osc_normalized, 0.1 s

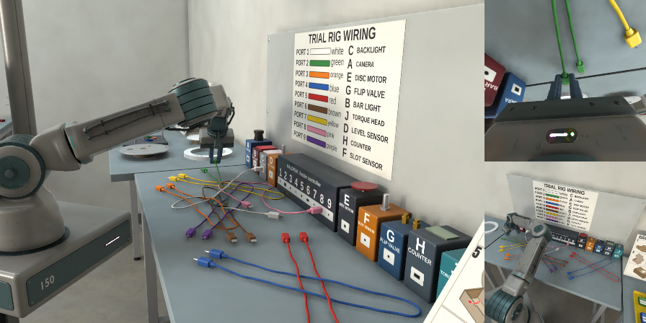R 200 671 898, -26 43 -86, -86 -51 1, 15. Base. Camera 768 -618 1237, -33 91 -24, 94 34 0

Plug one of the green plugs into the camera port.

[0.004, 0.013, 0.051, 0.000, 0.000, -0.113, 1.00, 0.000, 0.000, 0.000]
